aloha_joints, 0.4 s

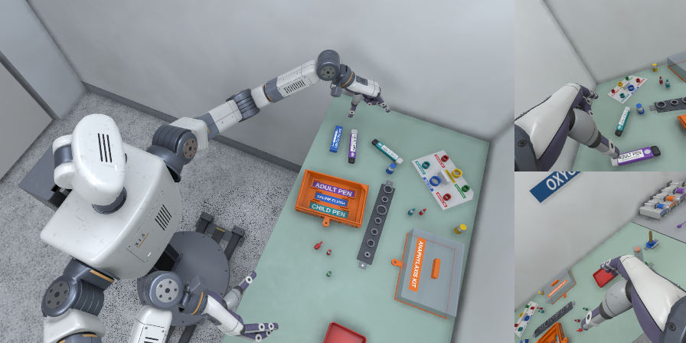R joints 106 42 -77 141 -122 93 -13, 457 -53 346, 50 70 -50, 71 -67 -22, 96, tips 15 -12 123, 21 106 124, 4 106 125, -13 107 122, -28 104 102. L joints 14 60 29 84 61 -71 1, 532 650 214, 35 -10 -93, -89 -34 -30, 72, tips 15 12 123, 15 -106 124, 6 -43 74, -10 -40 66, -21 -39 60. Torso joints 688. Base. Camera 508 -142 1171, -21 41 -89, 91 41 -2
[0.251, 1.050, 0.512, 1.470, 1.072, -1.241, 0.024, 0.75, 0.015, 0.012, 0.123, 0.015, -0.106, 0.124, 0.006, -0.043, 0.074, -0.010, -0.040, 0.066, -0.021, -0.039, 0.060, 1.849, 0.738, -1.339, 2.461, -2.123, 1.627, -0.227, 1.00, 0.015, -0.012, 0.123, 0.021, 0.106, 0.124, 0.004, 0.106, 0.125, -0.013, 0.107, 0.122, -0.028, 0.104, 0.102, 0.688, 0.000, 0.000, 0.000]

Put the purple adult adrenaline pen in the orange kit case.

[0.184, 1.120, 0.473, 1.410, 1.264, -1.208, -0.096, 0.75, 0.015, 0.012, 0.123, 0.016, -0.106, 0.124, 0.006, -0.043, 0.074, -0.010, -0.040, 0.066, -0.021, -0.039, 0.060, 1.852, 0.738, -1.337, 2.459, -2.119, 1.627, -0.229, 1.00, 0.015, -0.012, 0.123, 0.021, 0.106, 0.124, 0.004, 0.106, 0.125, -0.013, 0.107, 0.122, -0.028, 0.104, 0.102, 0.687, 0.000, 0.000, 0.000]
